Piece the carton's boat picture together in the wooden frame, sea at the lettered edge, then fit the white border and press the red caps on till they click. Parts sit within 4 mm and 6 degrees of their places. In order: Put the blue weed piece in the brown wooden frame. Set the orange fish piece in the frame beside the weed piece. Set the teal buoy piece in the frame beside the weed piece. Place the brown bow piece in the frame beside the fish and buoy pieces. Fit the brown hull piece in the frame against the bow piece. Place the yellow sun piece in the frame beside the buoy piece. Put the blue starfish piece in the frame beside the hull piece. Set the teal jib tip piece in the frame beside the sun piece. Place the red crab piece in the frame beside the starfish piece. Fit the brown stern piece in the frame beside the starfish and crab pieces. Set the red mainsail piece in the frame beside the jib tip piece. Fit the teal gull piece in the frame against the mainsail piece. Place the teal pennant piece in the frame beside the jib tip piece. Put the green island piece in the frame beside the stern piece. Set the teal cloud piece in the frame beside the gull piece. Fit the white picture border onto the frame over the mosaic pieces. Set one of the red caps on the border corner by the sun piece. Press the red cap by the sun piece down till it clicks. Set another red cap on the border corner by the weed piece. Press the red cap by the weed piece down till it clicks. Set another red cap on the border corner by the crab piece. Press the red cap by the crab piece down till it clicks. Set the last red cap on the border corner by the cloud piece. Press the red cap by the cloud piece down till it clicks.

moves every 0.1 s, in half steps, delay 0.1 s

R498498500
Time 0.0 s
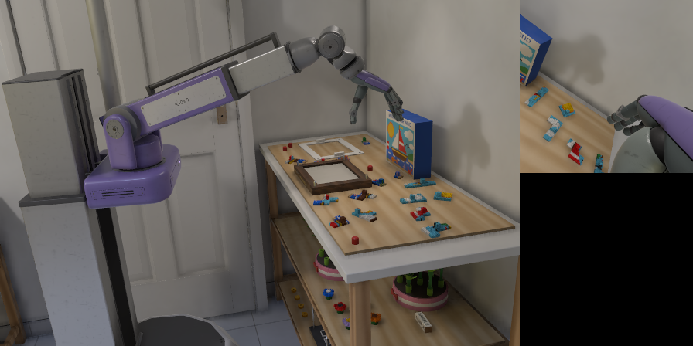C519 R571574566500600500600500504093t515490622i521603619m504605623r487605619l472601598e520531567

R498494500
R498480500e500482500
R498462500e500464500
R498446500e500448500
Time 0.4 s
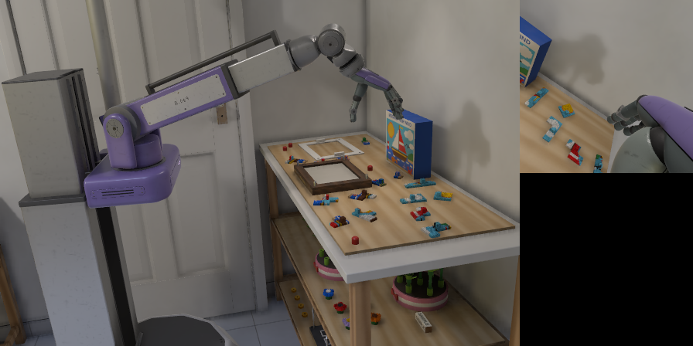C519 R571570566500600500600500504093t515490622i521603619m504605623r487605619l472601598e520527568

R498442498e500444500
R498450498e500452498
R498460500e500462500
R498474500e500474500
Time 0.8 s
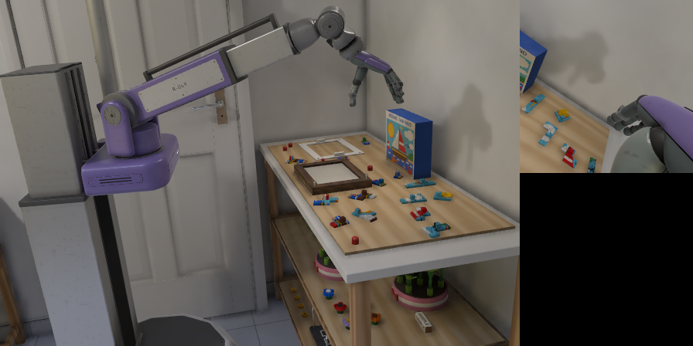C519 R571560566500600500600500504093t515490622i521603619m504605623r487605619l472601598e520518567

hold
hold
hold
hold
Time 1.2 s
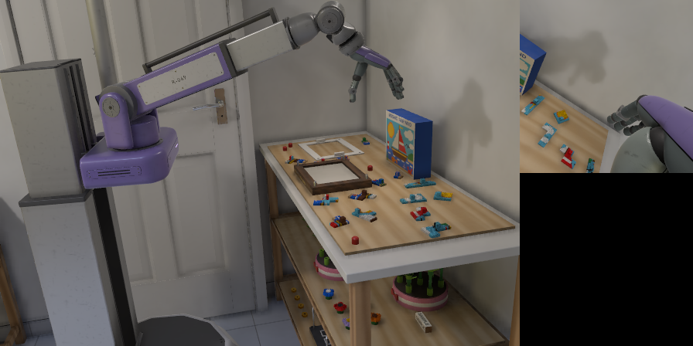C519 R571559566500600500600500504093t515490622i521603619m504605623r487605619l472601598e520516567

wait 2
Ri499500500m500494501r500499500
Ri497500500m500474499r500482503l500494503
Ri495500500m501447484r501452496l501474507
Rm502443468r502439475l507445495
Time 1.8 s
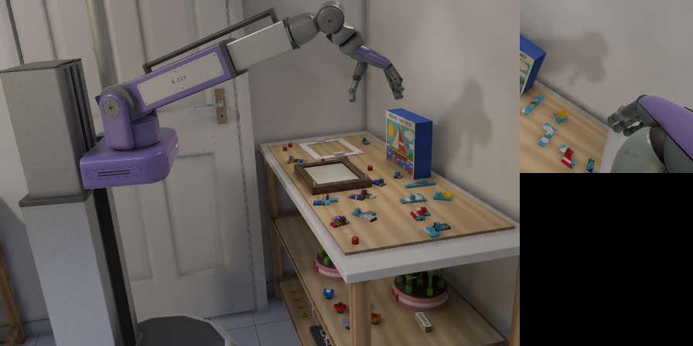C519 R571559566500600500600500504093t515490622i520603619m504595624r487600621l472600599e520516567

Rm502461467r503450462l509442475
Ri499500500r503474464l507463469
Rm501495491r501491480
Rr501497492l503496489
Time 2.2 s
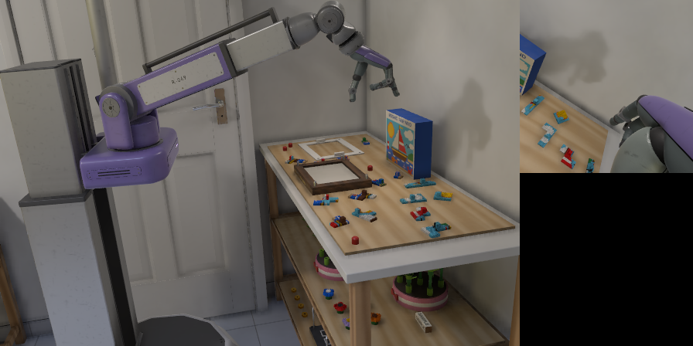C519 R571559566500600500600500504065t515490622i516603619m506537589r491533583l480535579e520516567

R498500502t500502500i500499500r500499497l502498494
R491508507500494500500t500505500i499496501
R482520516500486500500t500508500i499493502r500500499
R467542533500470500500t500510500i500491503
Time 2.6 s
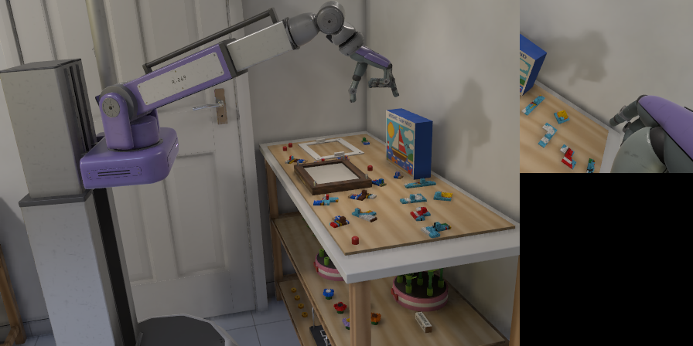C519 R570560566500600500600500505061t515492622i516602619m506536587r491531579l481533571e520517568

R453562550500458500500t500511500
R442580563500448500500t500511500i500493502
R435590568502442500500t500511500i500492501
R433592572502438500500t500509500i500491501
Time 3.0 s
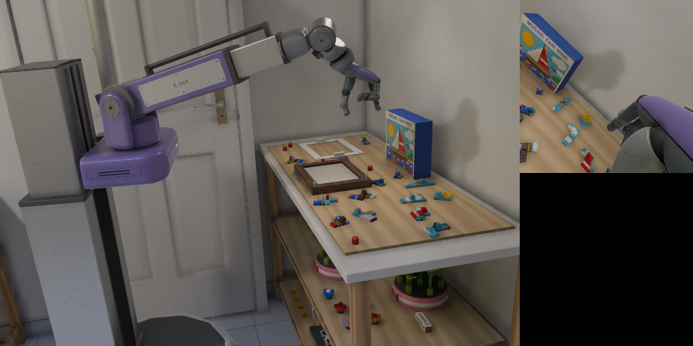C519 R561573577500600499594500535041t515507622i515591622m506536587r491531578l481533570e512530571

R431594572502438500500t500506500i500490501
R433592572500440500500t500504500i500490501
R433592570500440500500t500504500i500489500
R433592572502438502500t500505500i500491500
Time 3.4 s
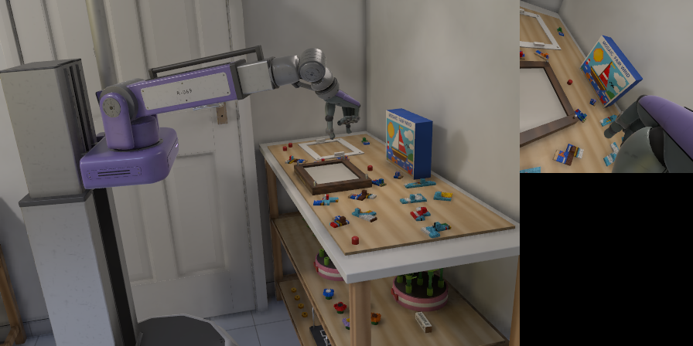C519 R550590589500600499575500566028t515515622i516580623m507536587r491531578l481533570e507542575

R433592572502438502500t500506500
R438586566502442502500t500507500i500496500
R444576559500450500500t500507500
R460556542500462500500t500504499i500491499m500500499r500500499
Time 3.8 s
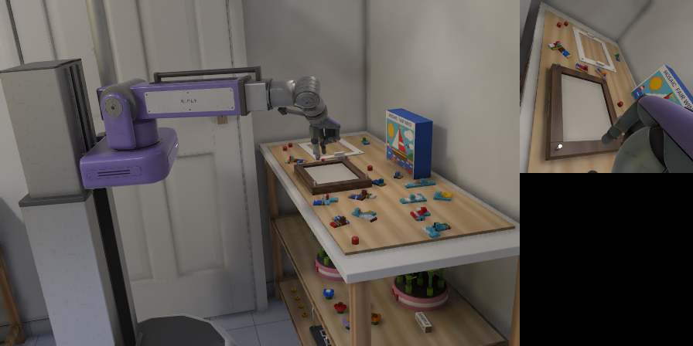C519 R536610605500600500539500592015t515522622i516570623m507536587r491531578l481533570e503560584

R473536528502474502500t500503500i500499500
R487516513502488502500t500501500
hold
R498500500500500500500m500500501
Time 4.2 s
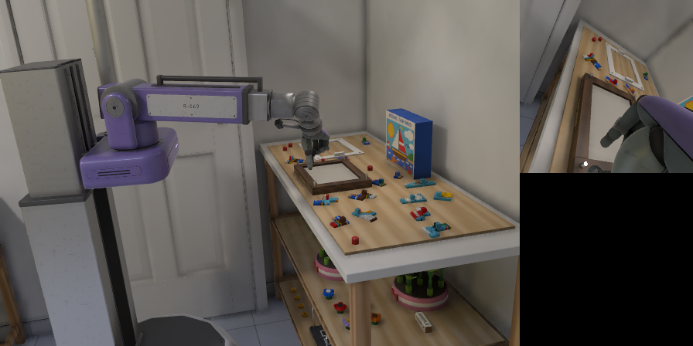C519 R531616610500600500524500597011t515526622i516568623m507536586r491531578l481533570e503564586

hold
hold
R500498498 B501497500
B503487500
B507473500
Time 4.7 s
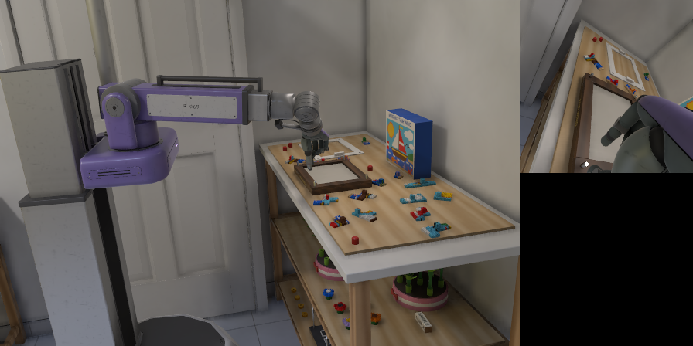C519 R531616610500600500524500597011t515526622i516568623m507536587r491531578l481533570e504564586

B510459500
B513449499
B514442499
B515440500
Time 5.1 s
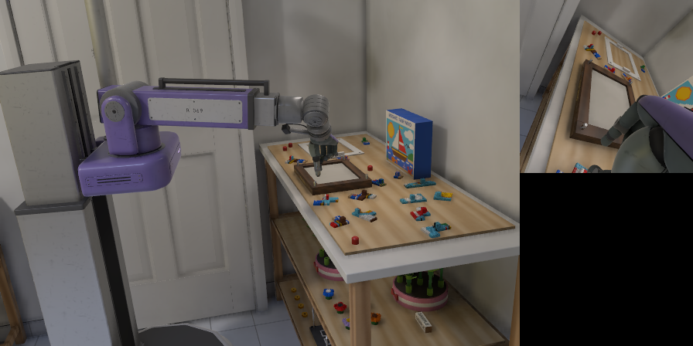C519 R537616591500600500524500597011t515526622i516568623m507536587r491531578l481533570e508564570

B515441500
B513446500
B511455499
B508468500
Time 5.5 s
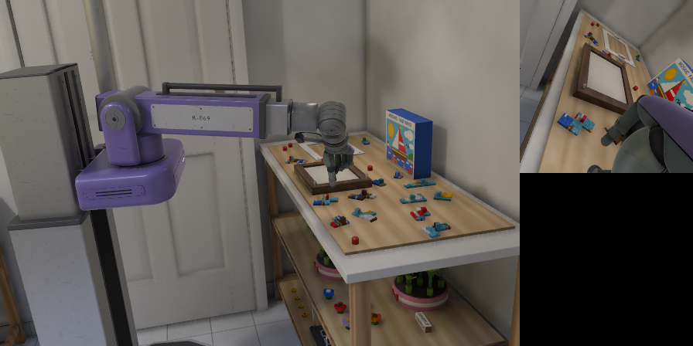C519 R544617568500600500524500597011t515526622i516568623m507536587r491531578l481533570e515564546

B504483500
hold
hold
hold
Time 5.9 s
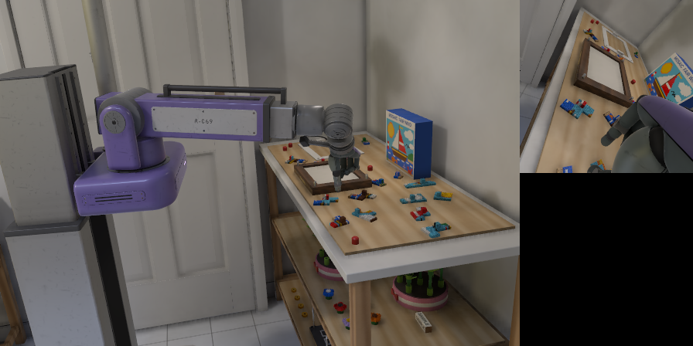C519 R545616562500600500524500597011t515526622i516568623m507536587r491531578l481533570e517564538

hold
hold
R505500509500496500500
R516502522500492500500
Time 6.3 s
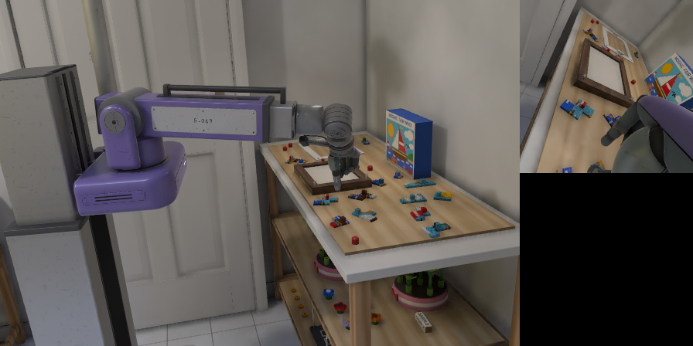C519 R545616562500600500524500597011t515526622i516568623m507536587r491531578l481533570e518564538

R532504545500482500500
R548506565500474500500
R560508584500466500500
R569508595500464500500
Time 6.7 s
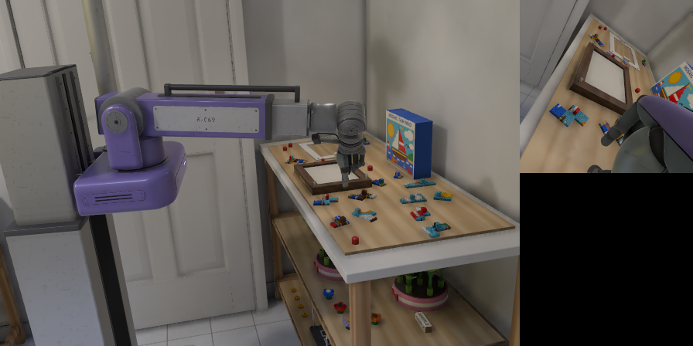C519 R552618572500600500511500599011t515526622i516568623m507536587r491531578l481533570e526565544

R573508601502462498500
R573508599502462498500
R571510599502460500500
R573510599502460500500
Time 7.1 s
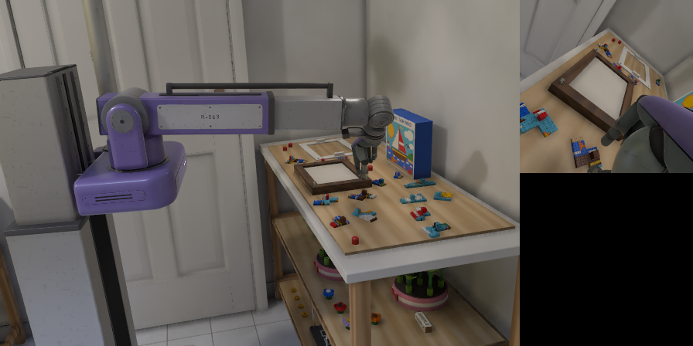C519 R567620591500600500485500599011t515526622i516568623m507536587r491531578l481533570e547567560

R573512599502462498500
R571514599502462498500
R560526586500468500500
R550536571500474500500
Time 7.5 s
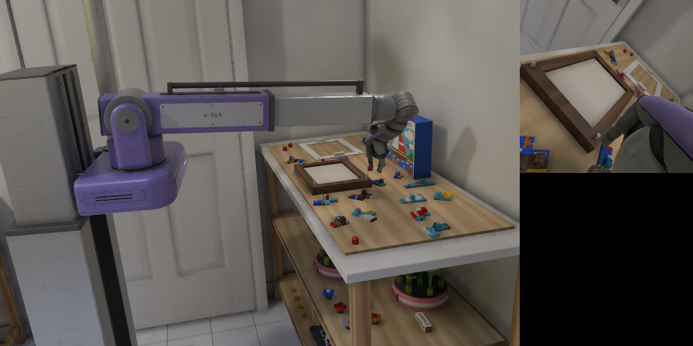C519 R583624613499600500457500590011t515526622i516568623m507536587r491531578l481533570e574571585

R530536541502484498500
R514530519502492498500
hold
R498504500
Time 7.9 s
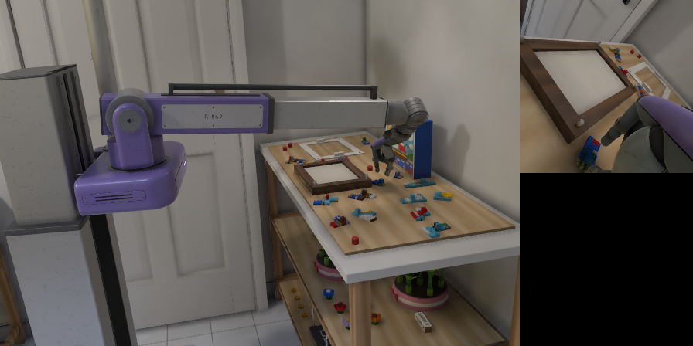C519 R588630619500600500450500587011t515526622i516568623m507536587r491531578l481533570e581577591

hold
hold
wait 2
R496494496
hold
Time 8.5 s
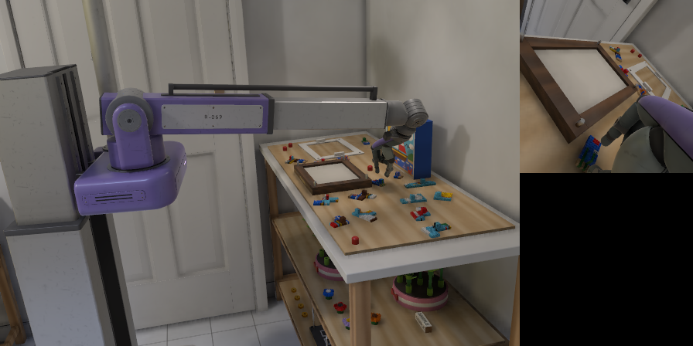C519 R588630619500600500450500587011t515526622i516568623m507536587r491531578l481533570e580577591

hold
hold
R500514498
R500530500
R500534500
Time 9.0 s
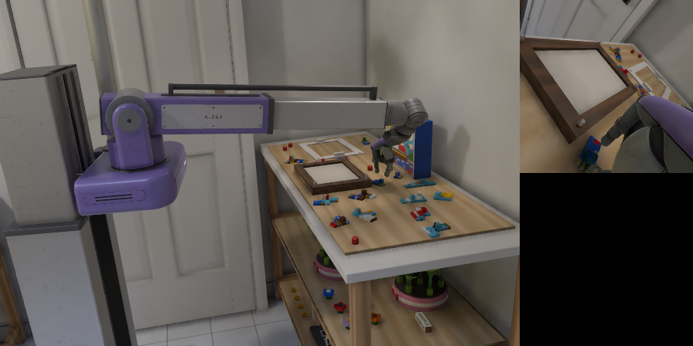C519 R588632619500600500450500587011t515526622i516568623m507536587r491531578l481533570e580579591

R498524500
R498512498
R498504498
hold
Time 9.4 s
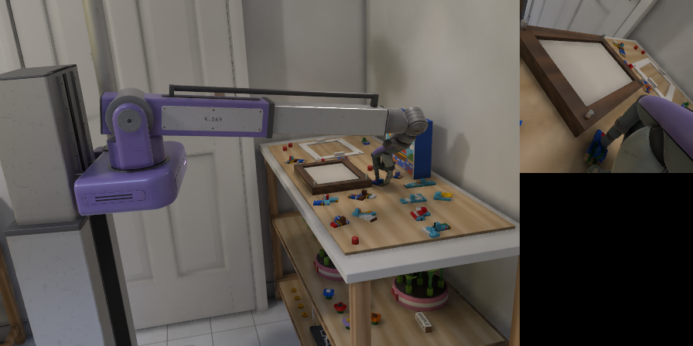C519 R588637619500600500450500587011t515526622i516568623m507536587r491531578l481533570e581582591

hold
Rt500502500i500497500
Rt500505500i500494499
Rt500505500i500494499
Rt500505500i500497500
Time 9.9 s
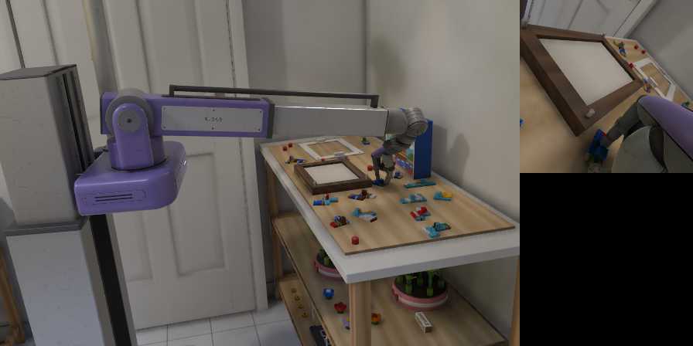C519 R588637619500600500450500587006t515529622i516564622m507536587r491531578l481533570e581582591

Rt500505500i500501500
Rt500505500i500501500
Rt499504500i500497500
Rt499504500i500498500
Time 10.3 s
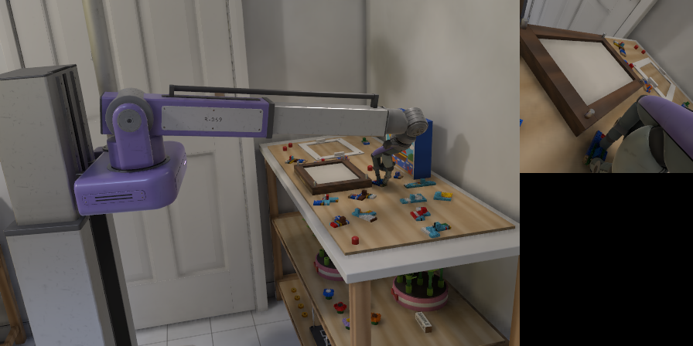C519 R588637619500600500450500587000t515536622i516563622m507536587r491531578l481533570e581582591

Rt500504500i500501500
Rt500500499i500501500
Rt501504498i501495499m500500498r500499498l501499499
Rm500498496r500499496l501499497
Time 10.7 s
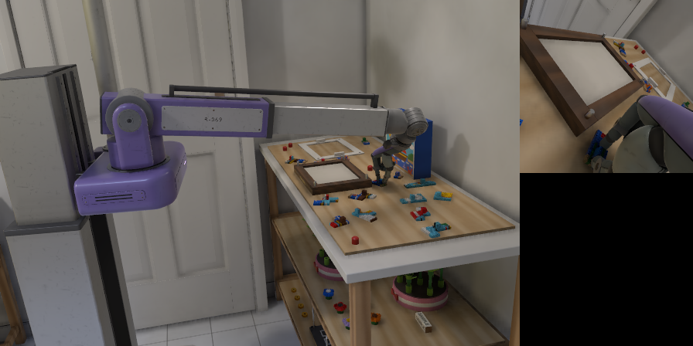C519 R588637619500600500450500587000t515537622i516562622m507536587r491531578l481532570e581582591

Rm500498496r500499496l502499496
Rm500498496r500499496l502499496
Rt500504499m500499496r500499496
Rl501500498
Rm500500497r500500497
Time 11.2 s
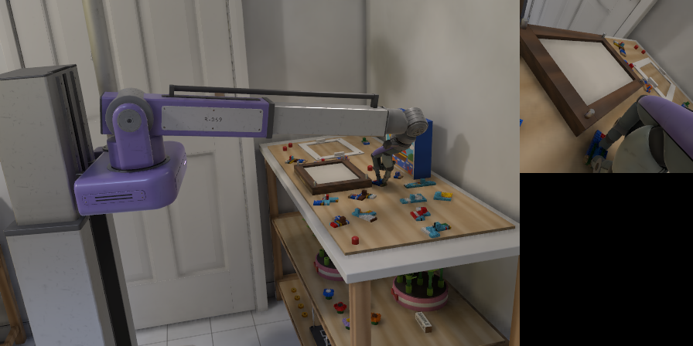C519 R588637619500600500450500587000t515537622i516561622m507534582r492530573l483531565e581582591

hold
R498490498
R498478498
R492458503500506500500
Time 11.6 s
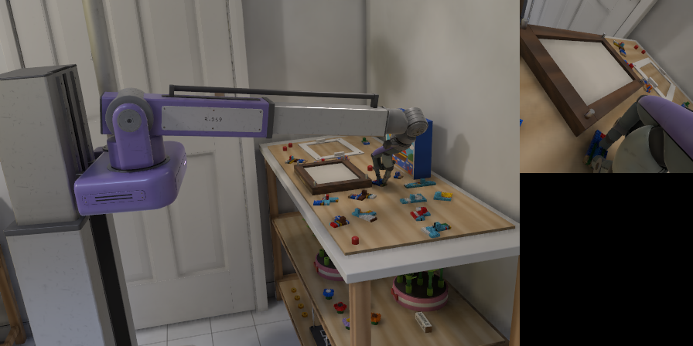C519 R588636619500600500450500587000t515538622i516561622m507534579r492530571l483531564e581582591

R479438514500520500500
R459434526500538500500
R443450535500552500500
R434468542500562500500
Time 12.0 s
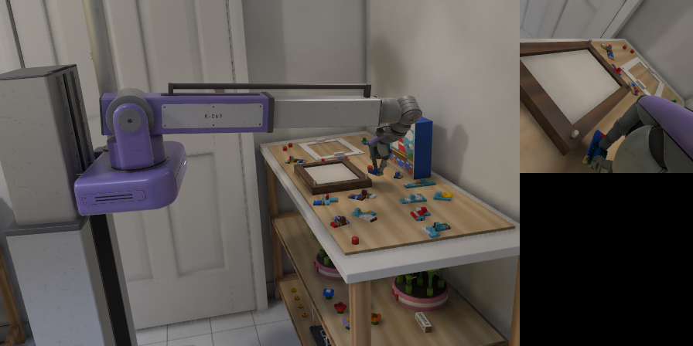C519 R584627622500600500461500592000t515538622i516561622m507534579r492530571l483531564e574573591

R432486544500566498500
R431494546502568498500
R429496546502568498500
R429496546502568500500
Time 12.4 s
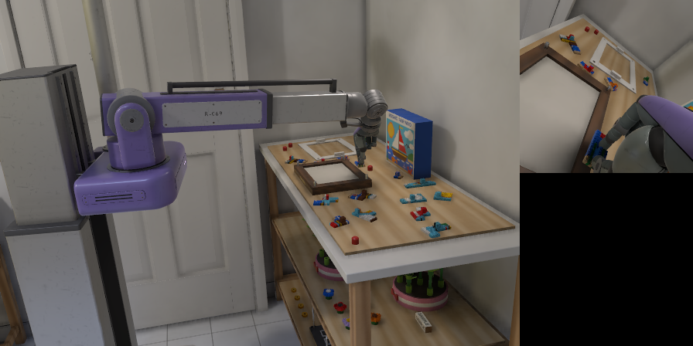C519 R570623632500600500510500599000t515538622i516561622m507534579r492530571l483531564e544570597

R431498546500566500500
R431498546500566500500
R431498546500566498500
R429498546502568498500
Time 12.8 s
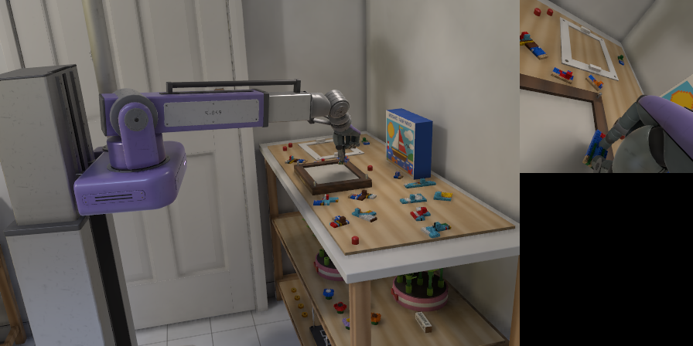C519 R558623640500600499548501588000t515538622i516561622m507534579r492530571l483531564e526569604

R431498546502568500500
R431498546502568500500
R431500548500568500500
R436506544500564500500
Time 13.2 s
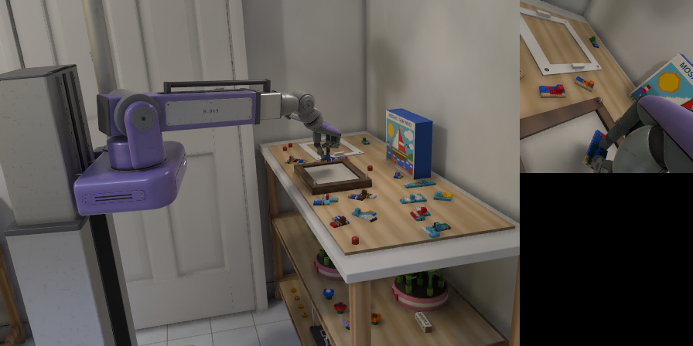C519 R545623650500600500582500557000t515538622i516561622m507534579r492530571l483531564e504569616

R442514541500560500500
R455520530500546500500
R472524517500528500500
R487520507500512500500
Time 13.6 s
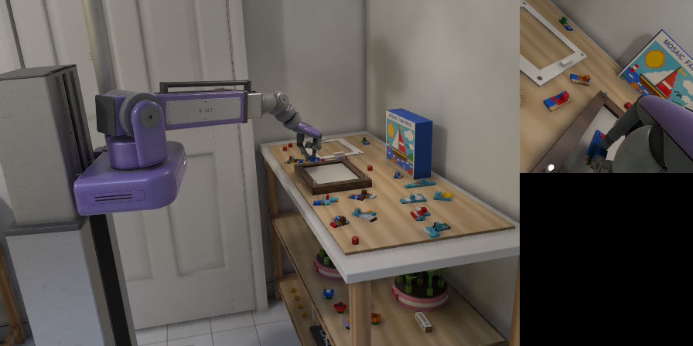C519 R533626658500600500598500519000t515538622i516561622m507534579r492530571l483531564e489572632

R496512500
hold
hold
hold
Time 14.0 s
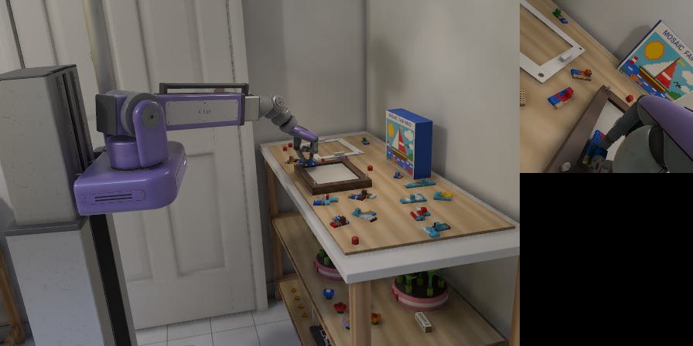C519 R532628659500600500599500516000t515538622i516561622m507534579r492530571l483531564e488574633

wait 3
R502498500
Rt502504499i500497500r500500498
R500498498
hold
hold
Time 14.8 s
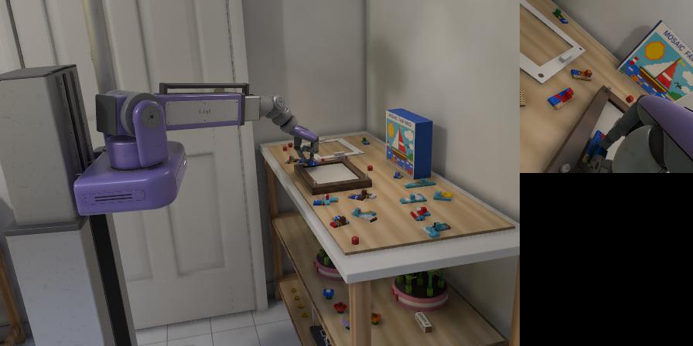C519 R532628659500600500599500516000t516538622i516562622m507534579r492530571l483531563e488574633

R496504498502502498500
R492508499502500496500
R494510499t499504498i500496499
R498510498
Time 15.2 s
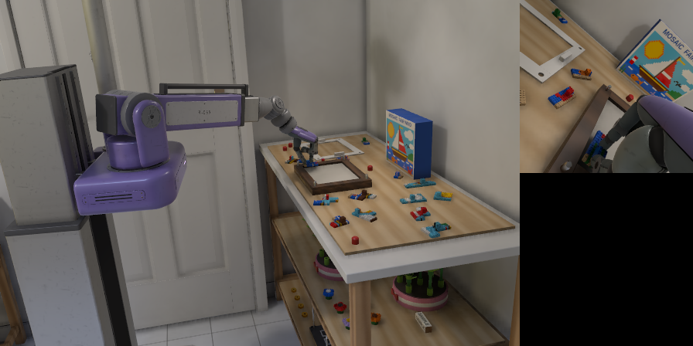C519 R532629659501600500599499516000t516538622i516562622m507534579r492530571l483531563e487575632

R500510498
R498510498
R496504502
R492500503
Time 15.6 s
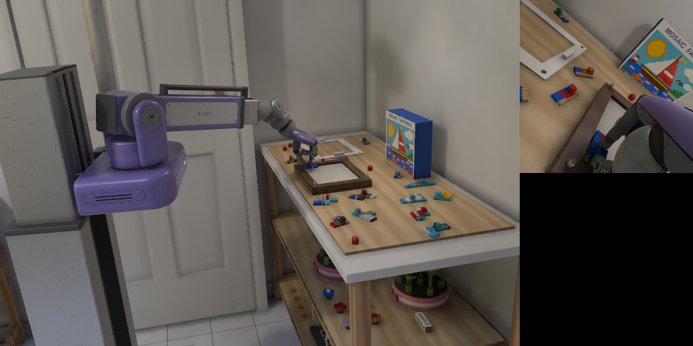C519 R531632659502600500599498516000t515538621i516562622m507534579r492530571l483531563e487577632

hold
hold
hold
Rt500502500i500497500r500500499
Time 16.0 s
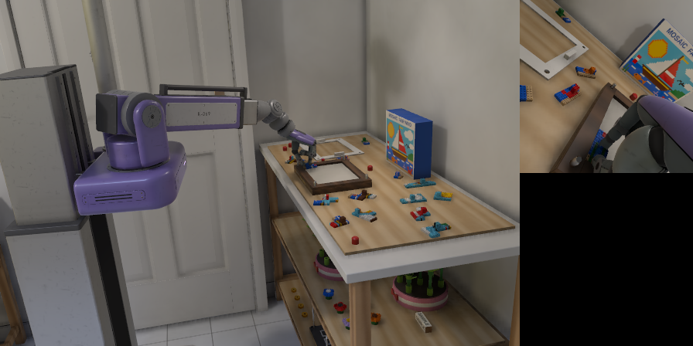C519 R530632660502600500599498516000t515538621i516562622m507534579r492530571l483531563e486577633

Rt500499500i500501500r500500499l500500499
Rr499500500l499500500
Rr499500500l500500501
Rt500499500i500501500r500500501l501500501
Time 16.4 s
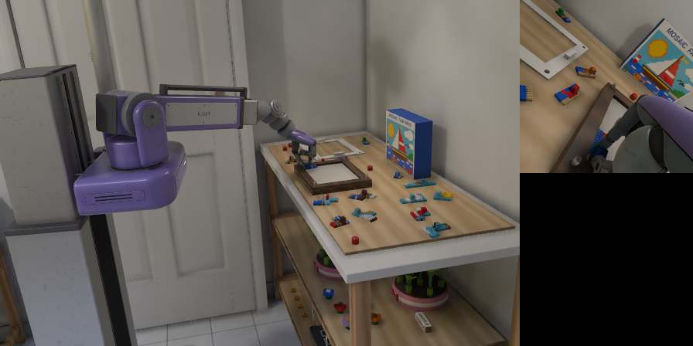C519 R530632660502600500599498516000t515537621i516564622m507534579r492530571l482531563e486577633

Rt500498500r501500500l501500500
Rt500496500i500504500
hold
Rt500496500i500503500m500500501l500500501
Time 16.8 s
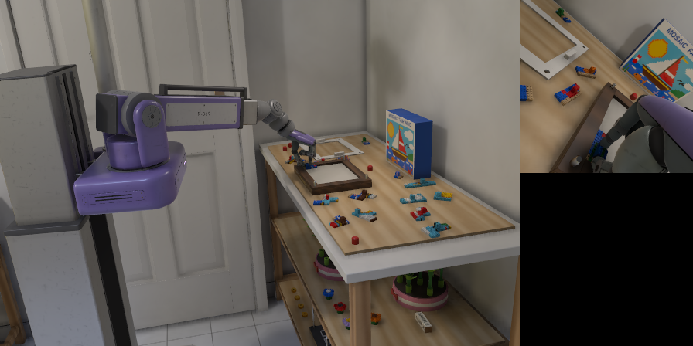C519 R530632660502600500599498516000t515535621i516565623m507534579r492530571l482531563e486577633

Rt500493501i500503500m500501504r499501503l500500503
Rm500501503l500500504
Rt500495500m500501503r499500504l500500504
Ri499500500m500501503r500501503l500501502
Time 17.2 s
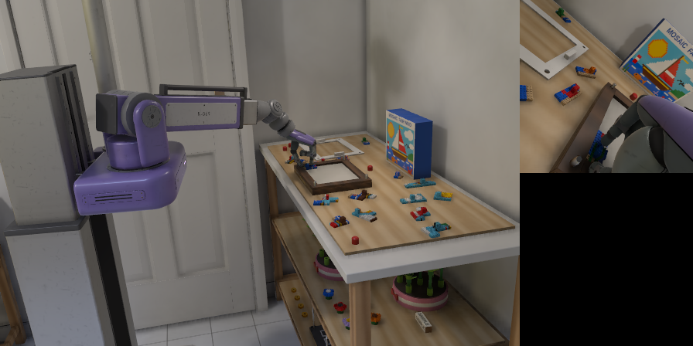C519 R530632660502600500599498516009t515528622i516569623m507535582r492531574l482531566e486577633

Rr500501503l500501502
Rm500501503l500501502
Rl500501503
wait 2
R500484498
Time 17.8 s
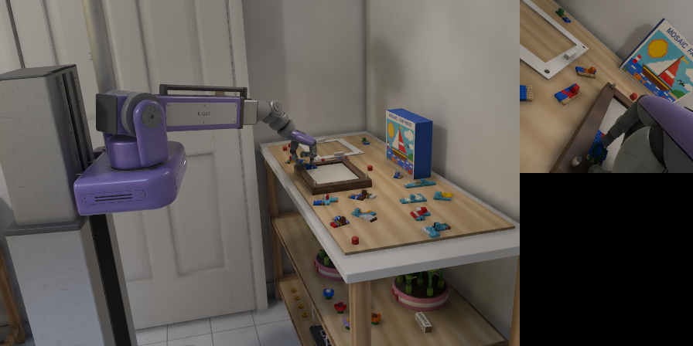C519 R530632660502600500599498516011t515527621i515569623m507536586r492532578l482532570e486577633

R504468502500498500500
R528456519500484500500
R557456539500466500500
R585468558500450502500
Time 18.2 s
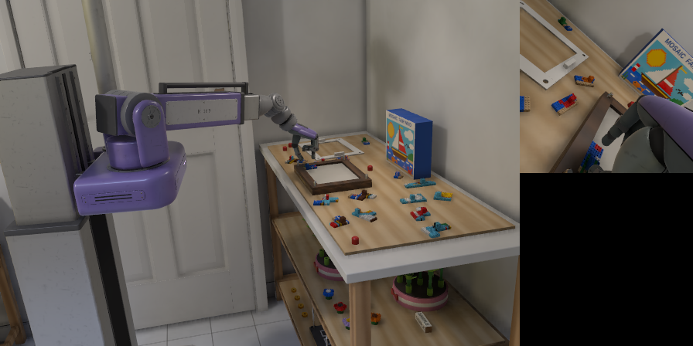C519 R534626662502600500597498523011t515527621i515569623m507536586r492532578l482532570e488573633

R602482570500440502500
R611494577500434500500
R611502577502434500500
R604514570502438500500
